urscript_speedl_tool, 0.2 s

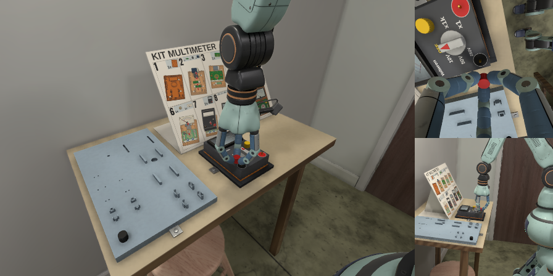R 66 333 418, -1 100 0, -20 0 -98, 11, tips 0 -14 146, 12 6 146, -11 6 146. Camera 399, -1 55 83, 100 1 0

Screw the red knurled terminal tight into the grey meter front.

speedl(in_tool([0.146, -0.159, -0.026, -0.01, 0.00, -0.01]), a=5)
rq_move(255)
set_thumb([0.000, 0.000, 0.000])
set_index([0.000, 0.000, 0.000])
set_middle([0.000, 0.000, 0.000])
